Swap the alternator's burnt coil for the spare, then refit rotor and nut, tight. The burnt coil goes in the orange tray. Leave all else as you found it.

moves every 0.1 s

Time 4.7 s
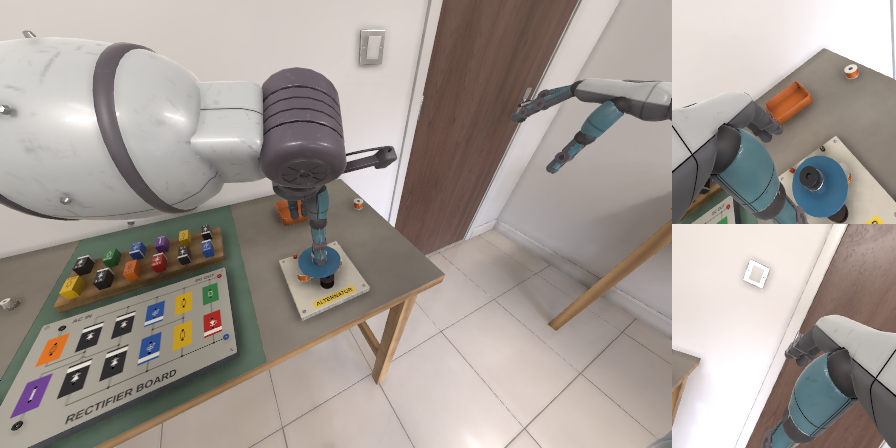C540 R605541377465583544480448583119t521486652i530630654m506630655e656484225 L482574335500600500533500406119t522514652i530370654m506370654e377520286 E480539

R485471520514506514500e518538503
R486471519512507513500
R487472518510508513500
R487473516509509513500e515541510
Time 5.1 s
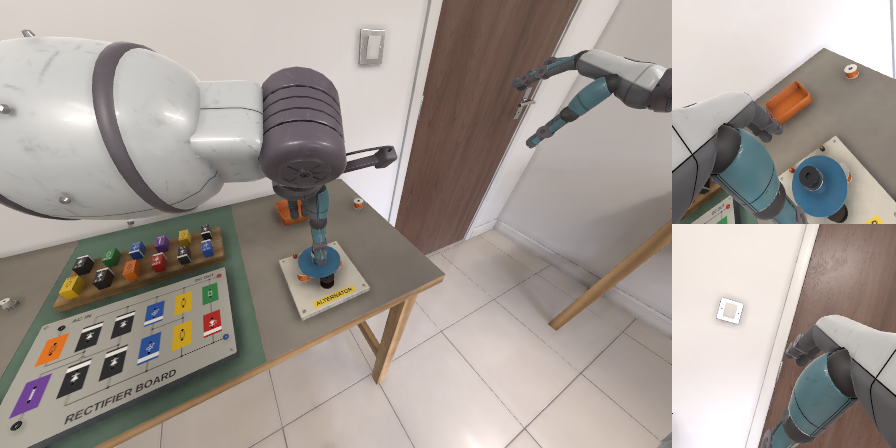C540 R599528385456567560499433574119t521486652i530630654m506630654e662497227 L482574335500600500533500406119t522514652i530370654m506370654e377520286 E480539

R487476514507509513500e514542513
R486481511503508512500e512540515
R485484510501507510500e510538518
R482489508498506508500e508536520
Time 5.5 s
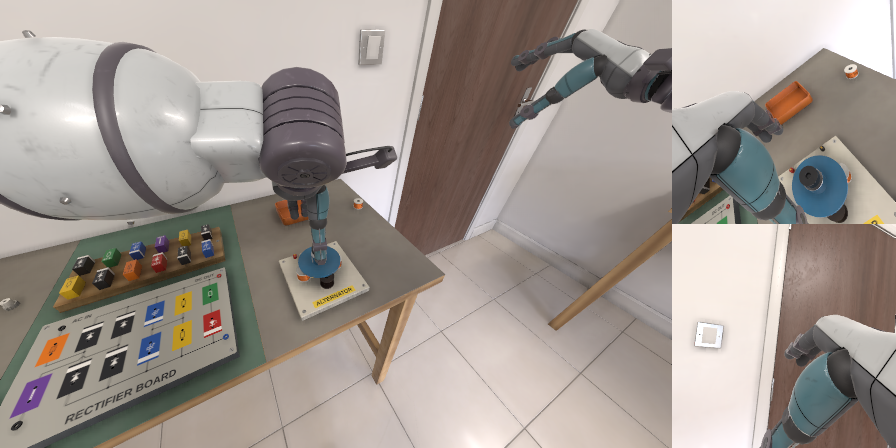C540 R593520390453558567518432571119t521486652i530630654m506630654e667513233 L482574335500600500533500406119t522514652i530370654m506370654e377520286 E480539

R479496507495505506500e505534525
R475507507492504502500e503533531
R472520508488502496500e500531538
R470531507486500490500e497526541
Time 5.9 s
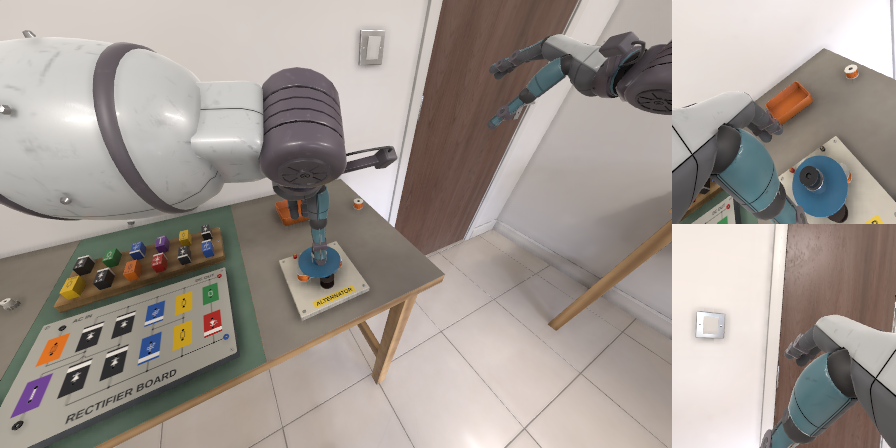C540 R583525392456566561521442579119t521486652i530630654m506630654e668526245 L482574335500600500533500406119t522514652i530370654m506370654e377520286 E480539

R469538503484497486500e494523542
R467538498484494484500e493517539
R467536492484491484500e491514538
R467534488484489484500e490513537
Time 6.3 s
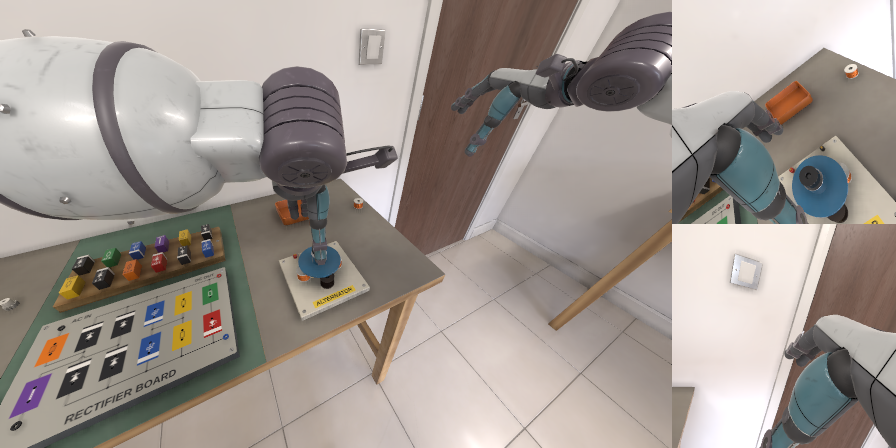C540 R570541390468586540502458591119t521486652i530630654m506630654e666534261 L482574335500600500533500406119t522514652i530370654m506370654e378520286 E480539

R467529484485487484500e489511536
R469526481486485484500
R471521479487484485500
R475517478488484486500
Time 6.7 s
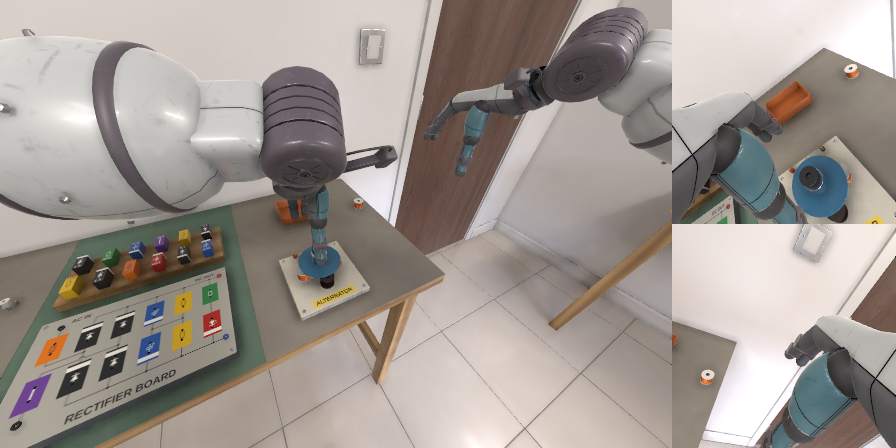C540 R559552381482597518476478595119t521486652i530630654m506630654e661537274 L482574335500600500533500406119t522514652i530370654m506370654e378520286 E480539

R478513479490485488500
R482510481491486489500
R485508483493488491500
R488506485494489492500
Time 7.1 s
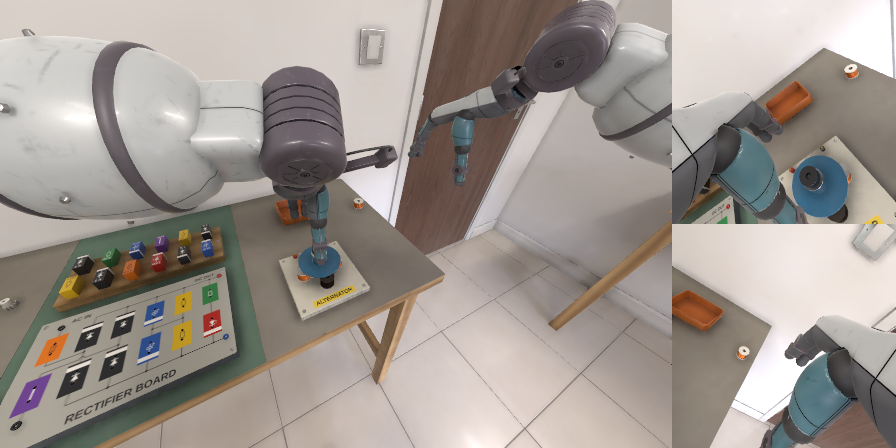C540 R552556373495600505456494590119t521486652i530630654m506630654e657538284 L482574335500600500533500406119t522514652i530370654m506370654e378520286 E480539

R492504488495492494500
R494502491496494496500
R497501495498497498500e498495503 Le500500501
hold
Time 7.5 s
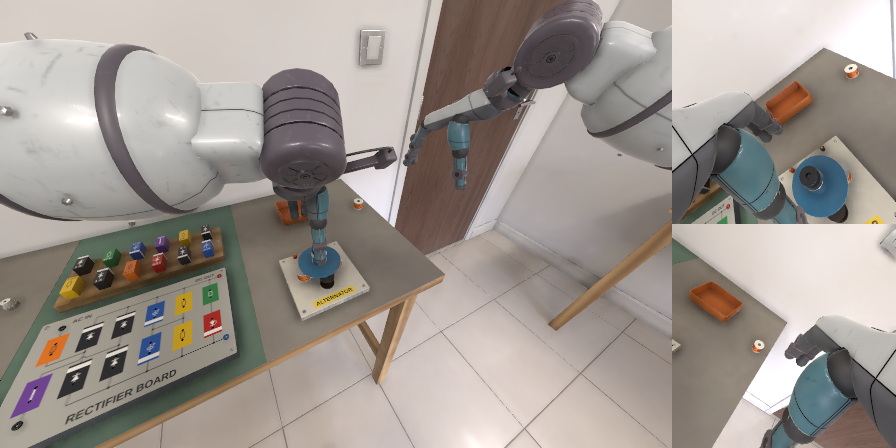C540 R550558369500600500449500586119t521486652i530630654m506630654e655539287 L482574335500600500533500406119t522514652i530370654m506370654e377521286 E480539

hold
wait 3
R500500500
R499500500
hold
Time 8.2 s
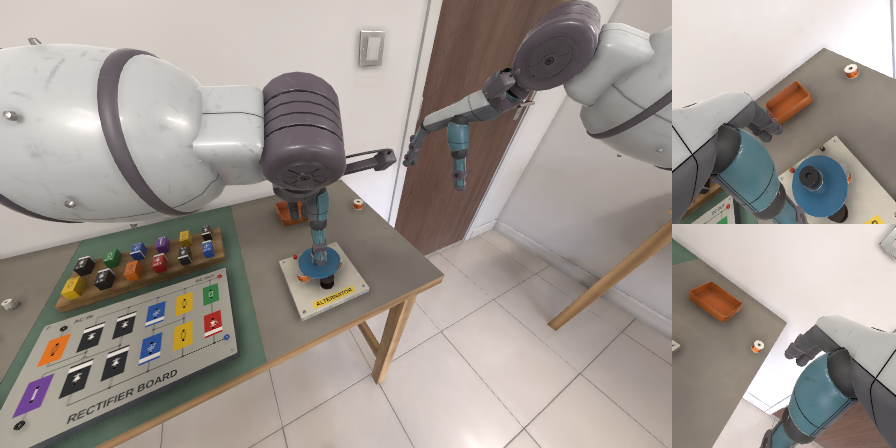C540 R550558370500600500449500586119t521486652i530630654m506630654e655539287 L482575335500600500533500406119t522514652i530370654m506370654e377521286 E480539

hold
hold
L500500500500507500500t500497501i500503501m500504500
L500499500500515500500t500494501i500507501m500507500
